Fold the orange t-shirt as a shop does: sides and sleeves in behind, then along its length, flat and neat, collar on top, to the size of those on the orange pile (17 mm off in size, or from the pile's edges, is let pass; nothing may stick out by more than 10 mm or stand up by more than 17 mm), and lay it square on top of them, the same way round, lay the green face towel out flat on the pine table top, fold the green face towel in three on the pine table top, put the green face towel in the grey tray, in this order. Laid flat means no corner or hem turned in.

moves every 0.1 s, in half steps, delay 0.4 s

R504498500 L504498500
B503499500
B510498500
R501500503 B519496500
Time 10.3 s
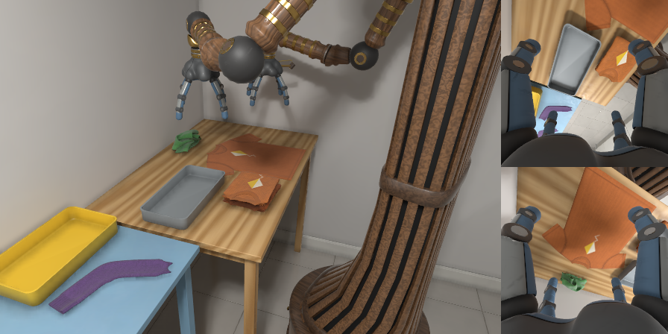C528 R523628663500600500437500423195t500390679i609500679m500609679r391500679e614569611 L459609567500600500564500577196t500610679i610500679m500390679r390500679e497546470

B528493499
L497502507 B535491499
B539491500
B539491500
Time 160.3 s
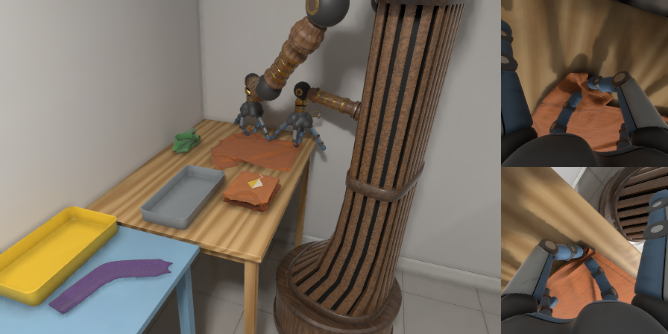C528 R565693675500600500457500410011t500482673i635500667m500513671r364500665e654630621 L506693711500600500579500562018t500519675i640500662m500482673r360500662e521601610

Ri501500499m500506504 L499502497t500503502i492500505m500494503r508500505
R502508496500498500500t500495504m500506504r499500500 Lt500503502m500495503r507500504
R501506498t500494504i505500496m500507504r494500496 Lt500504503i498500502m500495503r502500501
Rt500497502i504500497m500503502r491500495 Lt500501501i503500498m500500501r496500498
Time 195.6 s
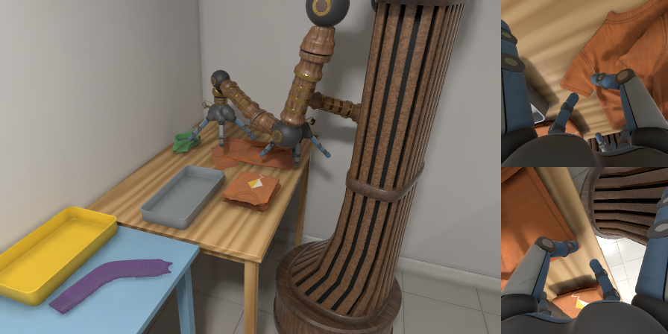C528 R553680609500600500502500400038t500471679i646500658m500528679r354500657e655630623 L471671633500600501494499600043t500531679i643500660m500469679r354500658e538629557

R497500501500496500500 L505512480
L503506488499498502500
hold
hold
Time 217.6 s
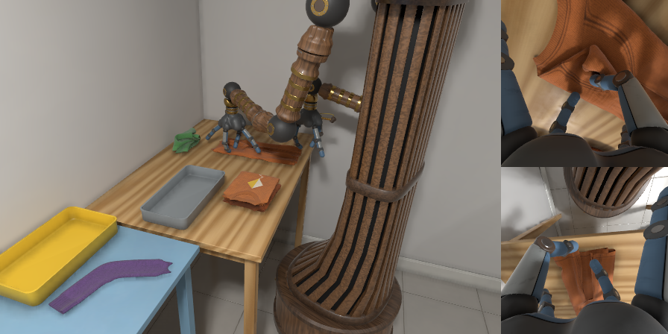C528 R570677639500600500406500465039t500470679i643500660m500529679r360500663e667623603 L482689656500600500550500587035t500527679i646500657m500473679r354500657e533627565

L505498504t500503500m500497500
L505498504t500506500m500494500
L505498503t500503500m500497500
L505498503t500506500m500494500
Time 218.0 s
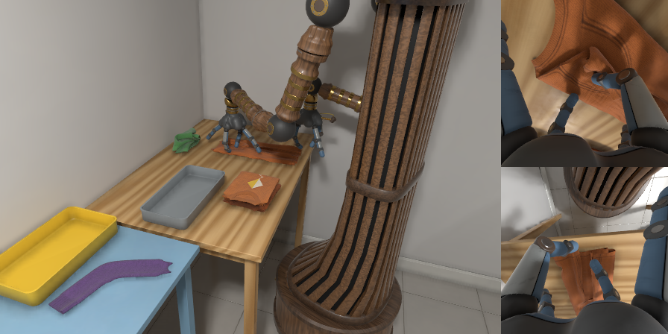C528 R570677639500600500406500465039t500470679i643500660m500529679r360500663e667623603 L483689657500600500550500587044t500532679i646500657m500468679r354500657e532627566

L505500504t500503500m500497500
L503500504t500506500m500494500
L503498504t500503500m500496500
L505498504t500506500m500494500
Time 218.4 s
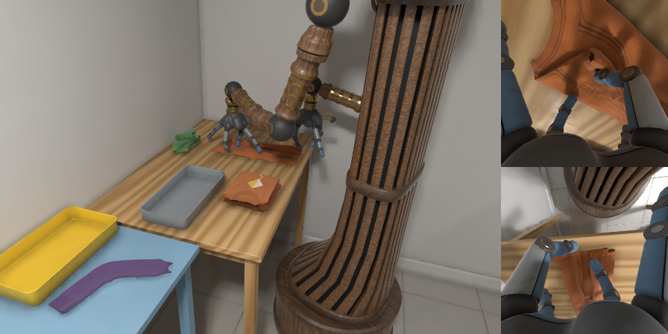C528 R570677639500600500406500465039t500470679i643500660m500529679r360500663e667623603 L484689658500600500550500587057t500538679i646500657m500462679r354500657e532627566

L505498504t500503500
L505500504t500506500m500494500
L505500504t500503500m500496500
L505498503t500506500m500494500
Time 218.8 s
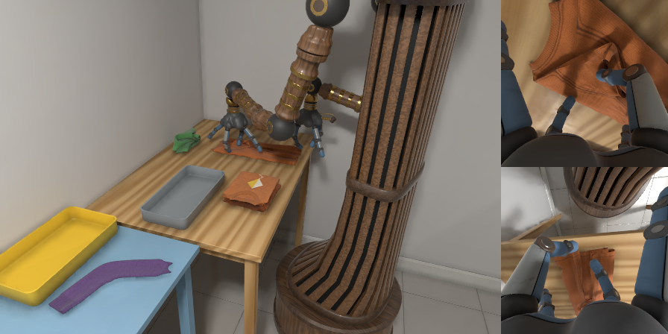C528 R570677639500600500406500465039t500470679i643500660m500529679r360500663e667623603 L484689659500600500550500587068t500544679i646500657m500457678r354500657e532626567

L505498503t500503500m500496500
L505498504t500506500m500494500
L505498504t500503500m500497500
L505498504t500505500m500494500
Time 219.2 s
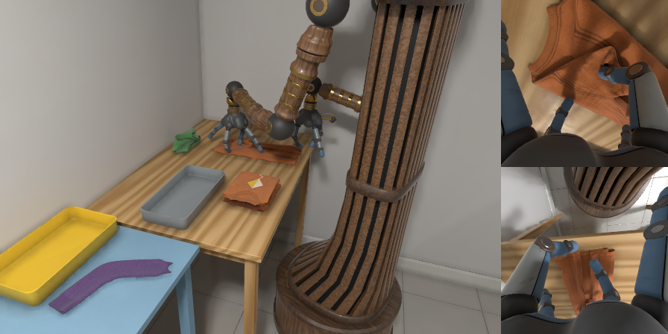C528 R570677639500600500406500465039t500470679i643500660m500529679r360500663e667623603 L485690661500600500550500587079t500550678i646500657m500451678r354500657e531626568

L505498504m500497500
L505498504t500506500m500494500
L505500504t500503500m500497500
L505500504t500505500m500494500
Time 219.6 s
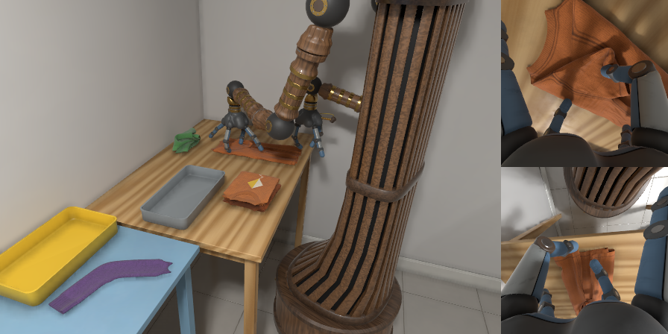C528 R570677639500600500406500465039t500470679i643500660m500529679r360500663e667623603 L486689662500600500550500587090t500555679i646500657m500446678r354500657e531626568

L505498504t500503500m500497500
L505498504t500506500m500494500
L505498504t500503500m500497500
L505498504t500506500m500494500
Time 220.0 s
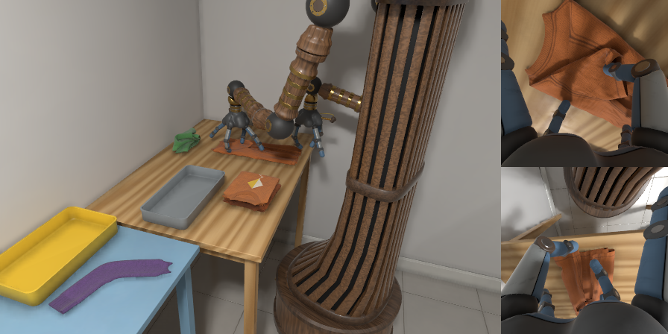C528 R570677639500600500406500465039t500470679i643500660m500529679r360500663e667623603 L487689663500600500550500587101t500560679i646500657m500440679r354500657e531626569

L505498504t500502500m500497500
L505500504t500506500m500493500
hold
L504498502
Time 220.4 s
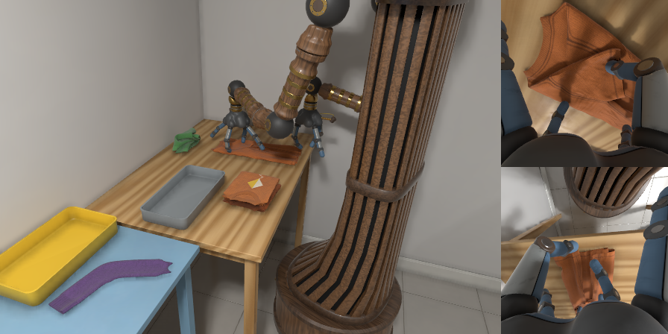C528 R570677639500600500406500465039t500470679i643500660m500529679r360500663e667623603 L487689664500600500550500587110t500565678i646500657m500436678r354500657e531625570

hold
hold
hold
R501498498500502500500 L501492498t500497500m500503500
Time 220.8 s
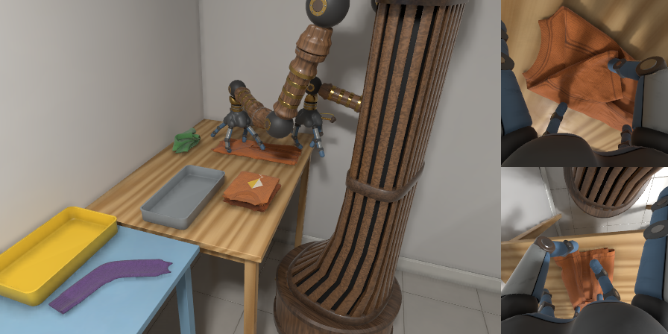C528 R570677639500600500406500465039t500470679i643500660m500529679r360500663e667623603 L488690665500600500550500587122t500571678i646500657m500429678r354500657e530625570

R501498498500504500500 L501482498t500491500m500509500
R500500500500504500500 L501478498t500488500m500512500
R500500500500504500500 L501476498t500488500m500512500
R501500498500504500500 L501474498t500489500m500512500
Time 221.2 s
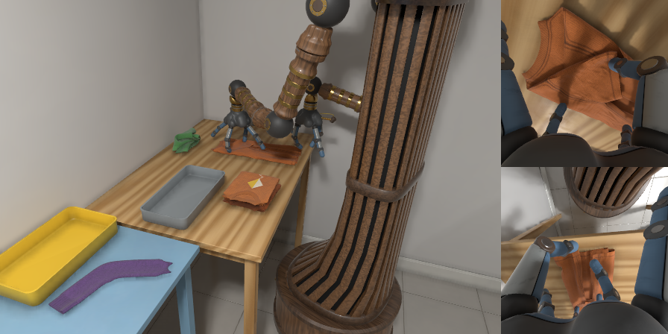C528 R570677639500600500406500465039t500470679i643500660m500529679r360500663e667623603 L488689665500600500550500587124t500572678i646500657m500428678r354500657e530625570

R501500498500504500500 L501472498t500489500m500511500
R500500500500506500500 L503472499t500489500m500511500
R500500500500506500500 L503472499t500489500m500511500e488494503
R501500498500506500500 L501478498500502500500t500489500m500511500
